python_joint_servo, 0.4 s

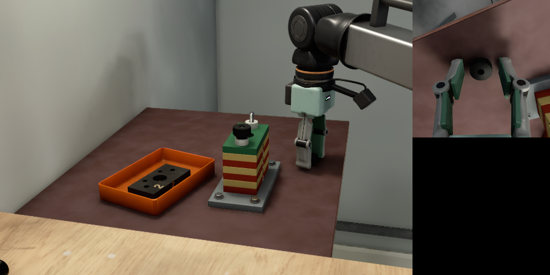R joints 44 95 143 143 0 -95 -26, 584 -515 20, 0 0 -100, 31 95 0, 44. Torso joints 513. Base. Camera 490 371 399, 29 -89 -36, -95 -30 -3
arm.servo_j([0.767, 1.657, 0.143, 0.143, -0.001, -1.660, -0.452])
arm.gripper.move(0.044)
torso.move(0.513)
base.move(0.000, 0.000, 0.000)

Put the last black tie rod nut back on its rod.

arm.servo_j([0.767, 1.656, 0.143, 0.143, -0.001, -1.659, -0.452])
arm.gripper.move(0.021)
